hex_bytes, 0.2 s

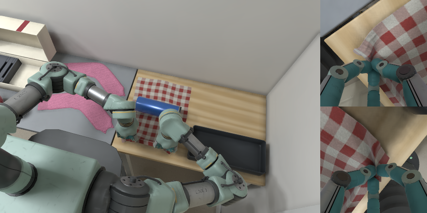R 65 965 341, 0 100 0, -25 0 -97, 3, tips 0 -4 146, 8 8 146, -12 6 142. L -97 964 386, 0 100 0, 25 0 97, 0, tips 0 4 147, 3 -8 145, -8 -5 141. Base. Camera 1010, 3 87 48, 100 -4 0

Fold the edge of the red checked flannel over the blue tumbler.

7FA7EB7E0800800800FE78008008008008008008008008007FD80C7E0800800800FEB800800800800800800800800800800800800
